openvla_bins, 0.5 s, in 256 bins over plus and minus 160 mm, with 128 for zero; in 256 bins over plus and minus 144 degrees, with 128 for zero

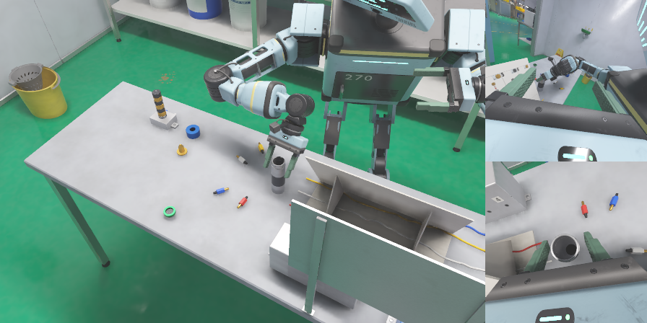R 107 23 1276, -31 91 27, -81 -40 42, 67. L 463 -190 1074, -98 -5 22, 16 -82 55, 110. Camera 1073, -6 -67 -74

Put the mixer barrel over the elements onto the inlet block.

128 132 132 128 128 128 76 128 128 128 128 128 128 255
